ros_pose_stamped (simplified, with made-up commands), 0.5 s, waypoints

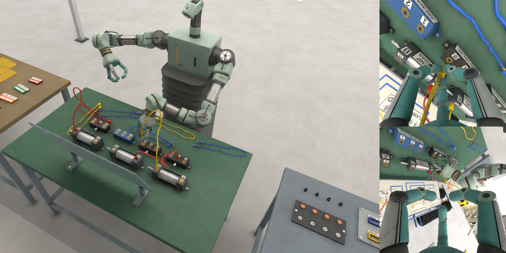R 413 -263 352, 32 70 -64, -22 71 66, 28, tips 0 -22 133, 19 11 132, -19 11 132. L 517 -63 95, 37 -13 -92, -89 22 -39, 9, tips 0 9 145, 9 -6 146, -15 -8 146. Base. Camera 1334 586 1234, -64 -28 -71, -45 89 6
right_pose: {position: {x: 0.4126, y: -0.2629, z: 0.3519}, orientation: {x: -0.041, y: 0.905, z: 0.376, w: 0.195}}
right_gripper: {position: 0.0279}
right_thumb: {thumb_x: 0.0000, thumb_y: -0.0218, thumb_z: 0.1326}
right_index: {index_x: 0.0189, index_y: 0.0111, index_z: 0.1322}
right_middle: {middle_x: -0.0192, middle_y: 0.0110, middle_z: 0.1323}
left_pose: {position: {x: 0.5169, y: -0.0633, z: 0.0949}, orientation: {x: -0.600, y: 0.774, z: -0.168, w: 0.109}}
left_gripper: {position: 0.0087}
left_thumb: {thumb_x: 0.0000, thumb_y: 0.0091, thumb_z: 0.1450}
left_index: {index_x: 0.0094, index_y: -0.0061, index_z: 0.1456}
left_middle: {middle_x: -0.0146, middle_y: -0.0082, middle_z: 0.1461}
base: {forward: 0.0000, left: 0.0000, turn_left: 0.000}

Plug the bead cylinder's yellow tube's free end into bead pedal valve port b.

right_pose: {position: {x: 0.4129, y: -0.2623, z: 0.3513}, orientation: {x: -0.041, y: 0.905, z: 0.377, w: 0.194}}
right_thumb: {thumb_x: 0.0000, thumb_y: -0.0224, thumb_z: 0.1327}
right_index: {index_x: 0.0198, index_y: 0.0120, index_z: 0.1326}
right_middle: {middle_x: -0.0191, middle_y: 0.0110, middle_z: 0.1324}
left_pose: {position: {x: 0.5167, y: -0.0617, z: 0.0942}, orientation: {x: -0.600, y: 0.774, z: -0.168, w: 0.108}}
left_gripper: {position: 0.0220}
left_thumb: {thumb_x: -0.0010, thumb_y: -0.0109, thumb_z: 0.1320}
left_index: {index_x: -0.0225, index_y: 0.0071, index_z: 0.1197}
left_middle: {middle_x: 0.0204, middle_y: 0.0098, middle_z: 0.1161}
base: {forward: 0.0001, left: -0.0001, turn_left: 0.000}
